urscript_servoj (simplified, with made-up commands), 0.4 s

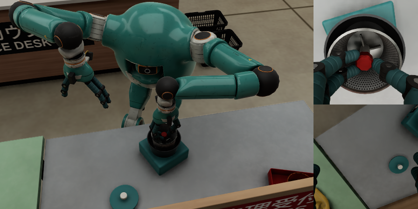R joints 154 59 -88 89 123 -100 -25, 493 -92 1030, 0 0 -100, 0 100 0, 126, tips 0 -75 146, 12 74 147, -12 74 147. L joints 126 75 -78 122 -75 87 -162, 439 163 853, 1 -1 -100, -55 84 -1, 14, tips 0 16 145, 12 -16 146, -12 -15 146. Torso joints 310. Base. Camera 1041 297 1696, -65 -18 -74, -26 96 0
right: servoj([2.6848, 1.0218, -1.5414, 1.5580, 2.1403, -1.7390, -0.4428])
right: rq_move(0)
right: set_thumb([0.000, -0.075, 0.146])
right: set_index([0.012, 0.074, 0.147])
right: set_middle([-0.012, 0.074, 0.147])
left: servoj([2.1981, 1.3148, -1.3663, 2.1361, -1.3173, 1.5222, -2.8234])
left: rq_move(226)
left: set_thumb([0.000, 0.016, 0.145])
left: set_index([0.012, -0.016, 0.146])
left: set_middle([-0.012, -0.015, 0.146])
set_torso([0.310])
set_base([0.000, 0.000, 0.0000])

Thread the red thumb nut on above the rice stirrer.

left: servoj([2.2021, 1.3122, -1.3635, 2.1328, -1.3133, 1.5263, -2.7891])
left: rq_move(212)
left: set_thumb([0.000, 0.020, 0.145])
left: set_index([0.012, -0.020, 0.147])
left: set_middle([-0.012, -0.019, 0.146])
set_base([0.000, 0.000, 0.0001])
